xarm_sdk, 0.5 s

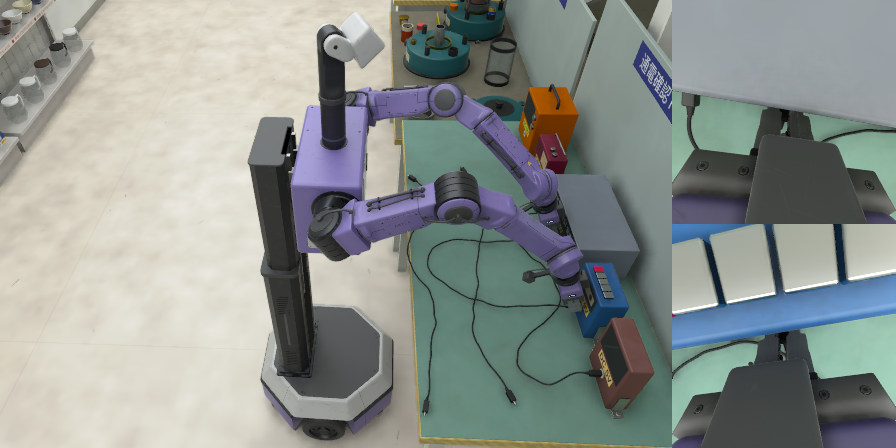R 682 -220 51, 40 1 -92, 3 -100 0, 12. L 677 31 51, 40 2 -92, 3 -100 0, 12. Base. Camera 165 -1091 1204, -7 70 -71, 100 8 -2
right.set_servo_cartesian([682.2, -220.0, 51.4, 179.7, -23.4, 1.6])
right.set_gripper_position(107)
left.set_servo_cartesian([677.4, 30.5, 50.6, -179.9, -23.3, 1.9])
left.set_gripper_position(107)
base.move(0.0, 0.0, 0.0)

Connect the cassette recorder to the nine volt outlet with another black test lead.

right.set_servo_cartesian([681.5, -219.7, 51.2, 179.8, -22.9, 1.5])
right.set_gripper_position(287)
left.set_servo_cartesian([676.7, 30.8, 50.4, -179.9, -23.2, 1.9])
left.set_gripper_position(287)
base.move(0.3, 0.0, 0.0)
